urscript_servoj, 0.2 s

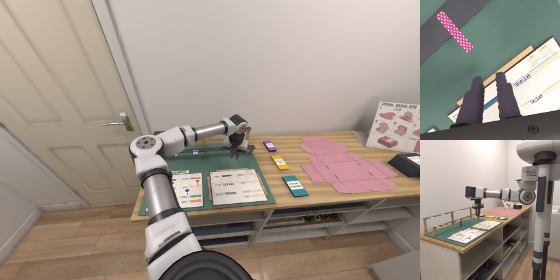R joints -31 95 94 96 89 78 -40, 775 -174 939, 11 -8 -99, -42 -91 2, 17. Torso joints 676. Base. Camera 256 -6 1479, 78 -5 -63, -7 -100 0
servoj([-0.5407, 1.6639, 1.6442, 1.6813, 1.5568, 1.3676, -0.7066])
rq_move(216)
set_torso([0.676])
set_base([0.000, 0.000, 0.0000])

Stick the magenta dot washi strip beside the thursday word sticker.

servoj([-0.4649, 1.6839, 1.6576, 1.5476, 1.5913, 1.3675, -0.9333])
set_base([0.000, 0.000, 0.0003])
